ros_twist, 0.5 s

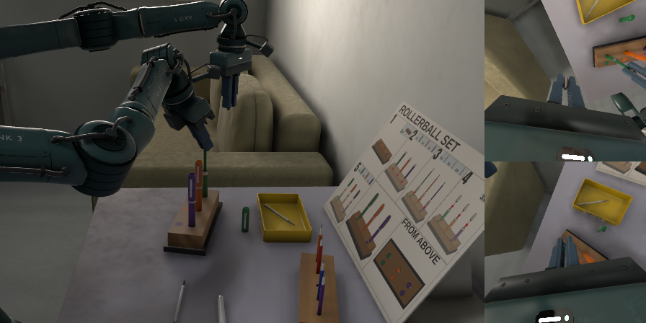R 552 159 170, 45 20 -87, 43 -90 1, 5. L 634 287 221, -1 0 -100, -74 -68 1, 11. Base. Camera 353 -808 548, 26 88 -39, 96 -26 5

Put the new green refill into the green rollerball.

right_twist: {linear: {x: -0.001, y: -0.001, z: -0.084}, angular: {x: 0.00, y: 0.01, z: 0.01}}
right_gripper: {position: 0.007}
left_twist: {linear: {x: 0.000, y: 0.000, z: 0.000}, angular: {x: 0.00, y: 0.00, z: 0.00}}
left_gripper: {position: 0.000}
cmd_vel: {linear: {x: 0.000, y: 0.000}, angular: {z: 0.000}}
